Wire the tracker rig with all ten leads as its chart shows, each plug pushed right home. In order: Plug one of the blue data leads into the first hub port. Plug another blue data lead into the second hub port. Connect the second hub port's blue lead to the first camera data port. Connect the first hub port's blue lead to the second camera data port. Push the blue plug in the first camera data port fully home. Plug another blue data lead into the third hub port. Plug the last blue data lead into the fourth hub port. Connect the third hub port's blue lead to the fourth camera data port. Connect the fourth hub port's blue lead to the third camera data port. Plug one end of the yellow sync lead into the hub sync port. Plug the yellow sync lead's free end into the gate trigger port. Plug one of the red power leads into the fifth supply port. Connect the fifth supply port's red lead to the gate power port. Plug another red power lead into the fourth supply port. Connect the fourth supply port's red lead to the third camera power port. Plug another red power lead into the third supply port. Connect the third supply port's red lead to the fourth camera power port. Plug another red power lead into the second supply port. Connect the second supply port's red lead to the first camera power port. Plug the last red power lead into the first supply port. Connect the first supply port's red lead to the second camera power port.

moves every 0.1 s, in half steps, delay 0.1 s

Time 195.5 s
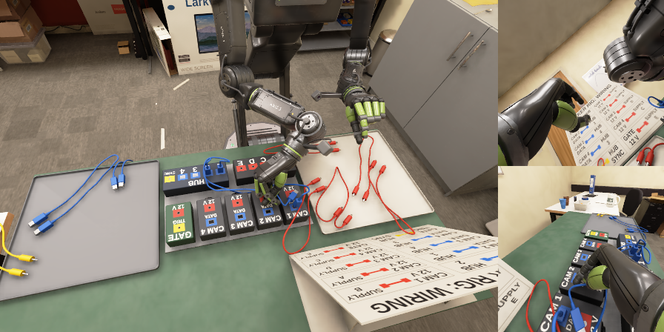C555 R520634315502579439403487481000t510559616i522528612m507547563r490543555l478542551e495610407 L574602348503535406521591535014t515473625i515432626m506456574r490460566l478461559e611622468

Rt506500501i499507505m500498499
R498496501t505481508i496522512m500496508r500498508l501498506
R498494501499500498500t505483507i496519510m500497511r500497511l501497509
R499488498499500494500t505486506i497516508
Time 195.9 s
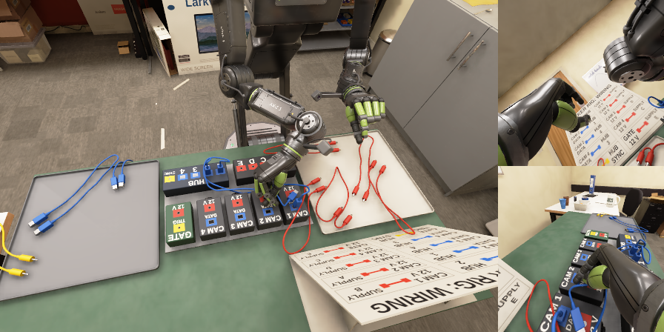C555 R520634315502579439403487481000t510555618i520533617m507546565r490542557l478541552e495610407 L574602348503535406521591535014t515473625i515432626m506456574r490460566l478461559e611622468

R499482498501500490500i498510504
R496478498501500490500t506491504i498510505
R496476498501500490500t506494504e490496492
R496480498499500491500t507496504
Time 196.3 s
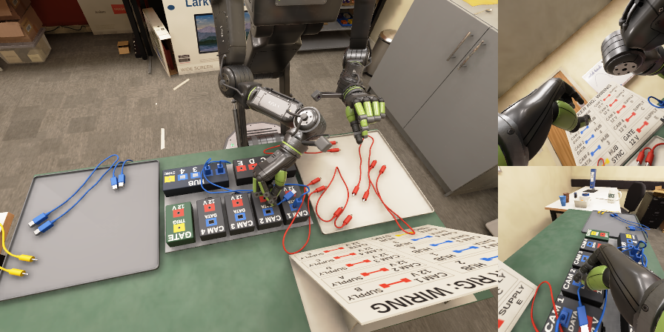C555 R520631314506579440402493481000t508549621i519537620m507544574r490540566l479539560e495610407 L574602348503535406521591535014t515473625i515432626m506456574r490460566l478461559e611622468

Rt507497503
R501496502t507494502i498511504
Rt507494502i499511504
R498498501t507498501i500507503m500499499r500500499
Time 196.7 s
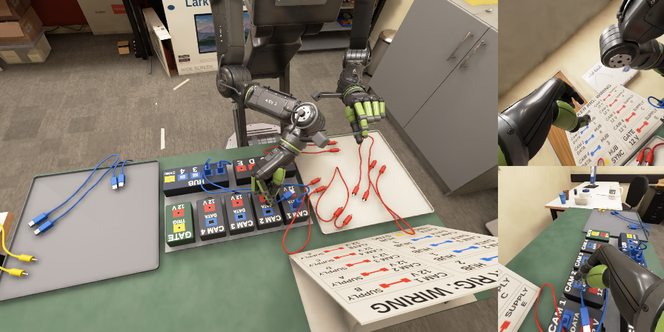C555 R520628314509579439402497481000t508549622i519540621m507544575r490540566l479539560e494609406 L574602348503535406521591535014t515473625i515432626m506456574r490460566l478461559e612622468

Rt506498501i500506503m500499497r500500497l500501498
Rl501500497
Rt505494503i500510504m500500497r500500497
Rm500500499r500501500l500500499
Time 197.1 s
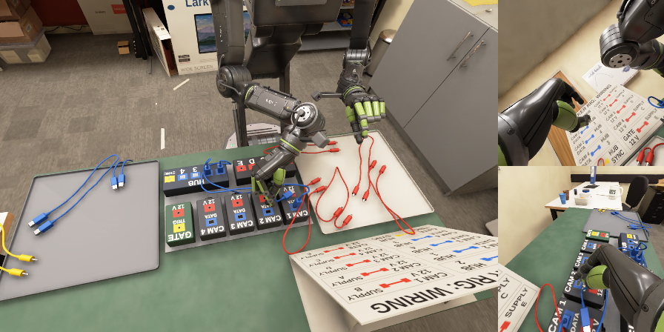C555 R519628314509579439402497481000t508550621i519541622m507544573r490540564l479539557e493609406 L574602348503535406521591535014t515473625i515432626m506456574r490460566l478461559e612622468

Rm500500501r500501501l500500501
Rt504495502r500500502l500500502
Ri500507502r500500502
Rt504495501i501506502m500500501
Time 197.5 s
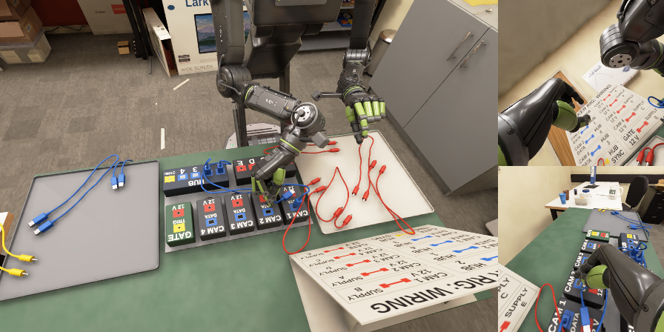C555 R520628314509579439402497481000t508548622i519544623m507544573r490540564l479539558e493609406 L574602348503535406521591535014t515473625i515432626m506456574r490460566l478461559e612622468

Ri501505502l500500501
hold
hold
hold
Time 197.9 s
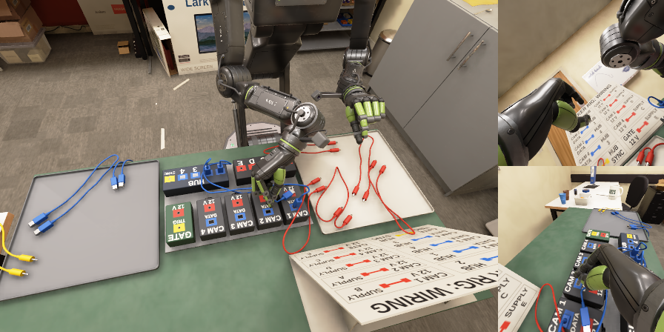C555 R519629314509579439402497481000t509547622i520545624m507544574r490540566l479539559e493609406 L574602348503535406521591535014t515473625i515432626m506456574r490460566l478461559e612622468

Rt503498501i501504501
Rl500500499
Rt502500500i501501501m500500498r500500498
Rm500500497r500500497l501501498 B500497500
